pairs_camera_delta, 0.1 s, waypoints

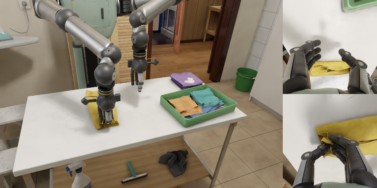R -149 114 879, -7 80 59, -32 -58 75, 2, tips 0 -8 142, 23 7 144, 0 12 146, -23 6 144. L -15 -43 1004, -4 86 51, 19 51 -84, 48, tips 0 34 145, 23 -33 147, 0 -33 147, -23 -32 147. Base. Camera 1374, 3 -86 -51

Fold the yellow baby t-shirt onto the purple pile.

R: position x=-4 y=-21 z=+3 grip=-1 thumb thumb_x=+0 thumb_y=+7 thumb_z=-3 index index_x=+0 index_y=-2 index_z=+0 middle middle_x=+0 middle_y=-6 middle_z=-2 ring ring_x=+0 ring_y=-1 ring_z=+0 | L: position x=+0 y=+1 z=+0 rotation rx=+0.0 ry=+0.7 rz=+0.3 grip=-1 thumb thumb_x=+0 thumb_y=+0 thumb_z=+0 index index_x=+0 index_y=+0 index_z=+0 middle middle_x=+0 middle_y=+0 middle_z=+0 ring ring_x=+0 ring_y=+0 ring_z=+0 | base forward=+0 left=-1 turn_left=+0.0
